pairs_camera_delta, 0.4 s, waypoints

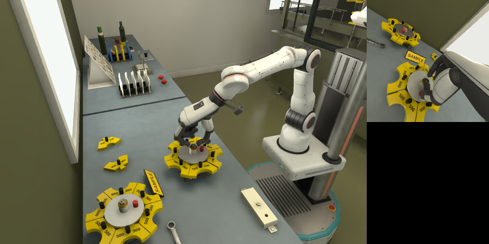R 37 91 931, -3 84 54, -99 4 -11, 9, tips 25 45 154, 25 88 156, 9 61 106, -14 57 94, -30 55 85. Camera 700, -3 -84 -55

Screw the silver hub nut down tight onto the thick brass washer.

position x=+0 y=+10 z=+6 grip=-1 thumb thumb_x=+0 thumb_y=+0 thumb_z=+0 index index_x=+0 index_y=-1 index_z=+0 middle middle_x=+0 middle_y=+0 middle_z=+0 ring ring_x=+0 ring_y=+0 ring_z=+0 little little_x=+0 little_y=+0 little_z=+0
